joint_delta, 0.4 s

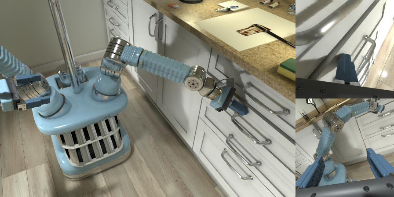R joints 9 3 -1 101 54 98 86, 396 -155 217, -13 97 -21, 97 7 -25, 94. L joints -33 55 -85 78 38 19 155, 705 490 88, 63 60 -49, 46 -80 -40, 0. Torso joints 183. Camera 1110 -116 710, -67 34 -66, 46 89 -1

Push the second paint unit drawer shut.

L505501499496500503501500
